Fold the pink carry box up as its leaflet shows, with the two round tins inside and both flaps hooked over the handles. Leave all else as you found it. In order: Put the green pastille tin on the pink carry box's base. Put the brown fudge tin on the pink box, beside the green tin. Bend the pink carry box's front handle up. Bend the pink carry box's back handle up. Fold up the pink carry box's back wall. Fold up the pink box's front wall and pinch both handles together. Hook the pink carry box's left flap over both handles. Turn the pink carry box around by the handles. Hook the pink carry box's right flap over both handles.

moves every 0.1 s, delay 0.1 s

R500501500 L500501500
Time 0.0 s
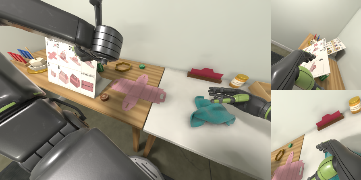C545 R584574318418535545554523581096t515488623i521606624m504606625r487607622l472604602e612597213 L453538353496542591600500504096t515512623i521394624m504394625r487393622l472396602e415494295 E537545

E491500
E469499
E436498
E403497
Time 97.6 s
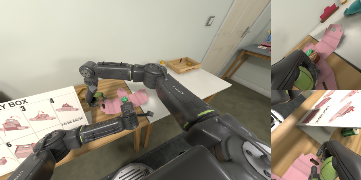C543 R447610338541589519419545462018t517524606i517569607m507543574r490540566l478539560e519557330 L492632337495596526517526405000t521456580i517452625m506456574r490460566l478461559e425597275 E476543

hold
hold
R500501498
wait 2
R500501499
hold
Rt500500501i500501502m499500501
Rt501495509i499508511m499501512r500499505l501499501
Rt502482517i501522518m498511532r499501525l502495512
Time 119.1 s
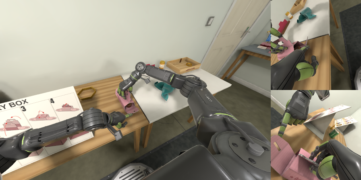C543 R481616357488599494414486451008t516530624i529553624m505552622r488564620l473558608e567574331 L479627307495600493441491420000t531421595i523358599m505460564r490462559l478462555e394583264 E476543

R501510500503500492500i498507501m500510503 L499498501i507498497
R501510500503500494500t499501500i495503500m499505502r499496501l500499501 L499498501i506498496
R501509500502500495500t499505499i494497500m499500501r499494501l500494501 Li502497496
Rt500510497i495495499r499497501l500496500 L500500500i498497497
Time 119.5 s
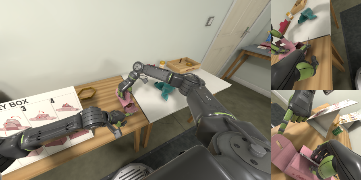C543 R482617357496600499413496450016t516530624i525561625m504560624r488558621l473561609e565572332 L478626308495600493441492419000t531421595i532357596m505460564r490462559l478462555e394583264 E476543

Rt501516495i497491497m500496499r500503500l500503500 Li493499500
Ri499492497 Li493501502
Rt501511497i499493498m500496499r500502500l500503500 Li493504505
Rt500506498r500495500l500494500 Li494505505
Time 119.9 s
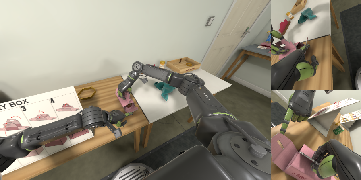C543 R482617357497600499413497451005t516538622i521557624m504558624r487560621l473562609e564572332 L478625308495600493441492419000t531421595i526355596m505460564r490462559l478462555e394582264 E476543

Rr500494500 Li497504504
Rt500506498m500497499r500494500l500494500 Li501501501
R502507500t500504500i500495499r501498499 Li507497497
Rt500502500i500496499m500499500r501498499 Li507495494
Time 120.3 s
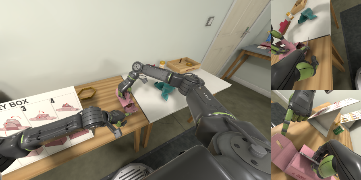C543 R482617357498600499413497450004t516538622i521556624m504557624r487555622l472555609e564572332 L478625308495600493441492419000t531421595i524359600m505460564r490462559l478462555e394582264 E476543

Rt500501500 Li507495494
R502507500502500496500t500507497i500493497m501497499 L501499502i506495494
R501508500505500491500t501513495i500490496m501495498 L502497504500498499500i502496495
R500508499507500487500 L502495506501497499500i497499498
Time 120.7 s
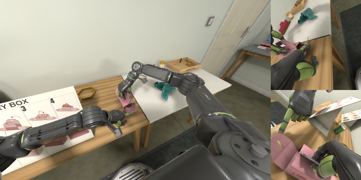C543 R482617357501600501413501450004t516538622i521556624m504557624r488555622l472555609e564571332 L479625308495600493442492419000t531421595i532354594m505460564r490462559l478462555e394582264 E476543

R500508499508500485500t501514495l500499500 L502493508502496499500i493499499
R501507499508500485500t501515495i499491497 L499492511503497498500i493501502
R501506499507500488500e487488504 L496492514503499498500i493505506
R501505499504501492500 L493493515504502498500i494506507
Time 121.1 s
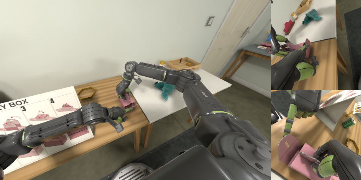C543 R482619358520597512416523452000t516539622i521554624m505555624r488554621l472554609e559567334 L479622312498600496445495417000t531421595i526353593m505460564r490462559l478462555e395582265 E476543

R502505499502501496500 L492494514504503498500i497503504e493492497
R502505500501500498500t501516493i499491497m500496499l500499500 L494496509503502498500i502502502
L498499503i507499498
Li507498497
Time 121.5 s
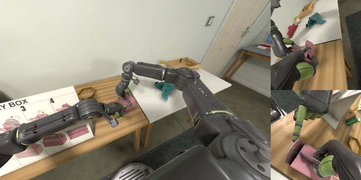C543 R483619358525596515417529453000t516539623i521553624m504554624r488554621l472553609e557565334 L477619318500600500442500418000t531421595i525359600m505460564r490462559l478462555e393579264 E476543

Li503497496
Li499498498
L499501501i498500500
L494501507502502499500
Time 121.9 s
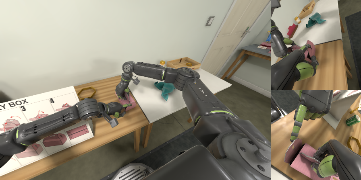C543 R483619358525596515417529453000t516538623i521553624m504554624r488554621l472553609e557565335 L476619318500600500442500418000t531421595i528356596m505460564r490462559l478462555e393579264 E476543

R501504499 L490500513504505497500i498500501
R500504499 L487500517505506496500
L487501518505506496500i498500500
Rt503517493i500493497m500498499r500498499 L488503517504505497500i499498498
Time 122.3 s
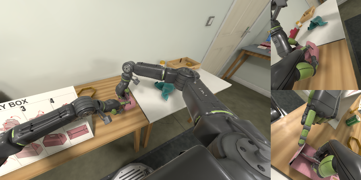C543 R482619357525596515417529453000t516538623i521552624m504554624r488554621l472553609e557565334 L472619325505600506436508424000t531421595i526356597m505460564r490462559l478462555e390580261 E476543

L491504514504504497500i499498497
L493503512503502497500i500498497
L494503510502501498500i500498497
L495503509502500499500i498498497
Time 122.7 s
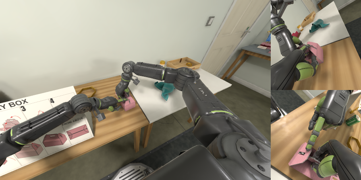C543 R482619358525596515417529453000t516538623i521553624m504554624r488553621l472553609e557565334 L469620331509599509432513428000t531421595i529356596m505460564r490462559l478462555e389581260 E476543

L496503507i495499498
Li493501501
L499501501i493502503
Li493502503
Li493502503
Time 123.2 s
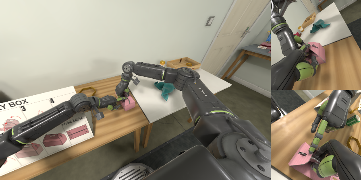C543 R482619358525596515417529453000t516538623i521553624m504554624r488553621l472553609e557565335 L469621332510599511432515429000t531421595i529356596m505460564r490462559l478462555e389581260 E476543

L498502498i493502503
Rt502517493i499493498r500499500 L499500491i493502503
L500497481498497501500i493503503
L502496470495495503500i496499499e493494494
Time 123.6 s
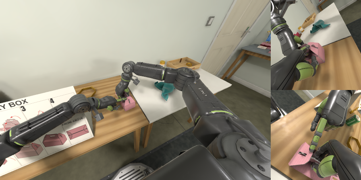C543 R482619357525596515417529453000t516538623i521552624m504554624r488553621l472553609e557565334 L468620330510599511432514428000t531421595i524357598m505460564r490462559l478462555e388581259 E476543

L504497462493493505500i502498497e495492497
L506499458491491506500i505499498e497493500
L506501457490490507500i505500499
L505501462490491507500i503500500
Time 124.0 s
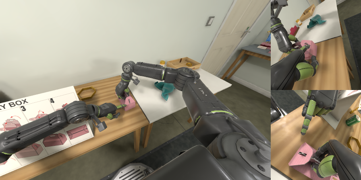C543 R482618358525596515417529453000t516538623i521552624m504554624r488553621l472553609e557565335 L470619311500600500442500418000t531421595i526357597m505460564r490462559l478462555e386579257 E476543

L504501471492493505500
L502501484496496503500
hold
hold
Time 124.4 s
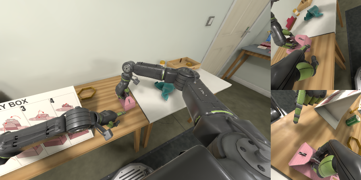C543 R482618358525596515417529453000t516538623i521552624m504554624r488553621l472553609e557565335 L470619303496600493449492415000t531421595i527356597m505460564r490462559l478462555e387578258 E476543

R501502499
R501495499501503500500 L501503499
R501485499503506501500 L501504498
R499477499505513502500 L501505497
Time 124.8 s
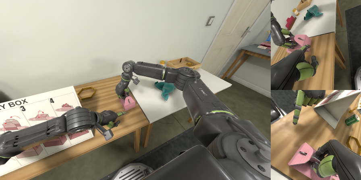C543 R483617357525596515415529455000t516539622i521554625m504554624r488553621l472553609e558564334 L470619303496600493448492415000t531421595i527356597m505460564r490462559l478462555e387578258 E476543

R498475498506521502500t501517493i499488495m500496499l500498500 L500505496
R497479498506526501500 L500506497
R496485498505529501500e504485500 L500506498
R495490499504531501500e502486499 L500505498
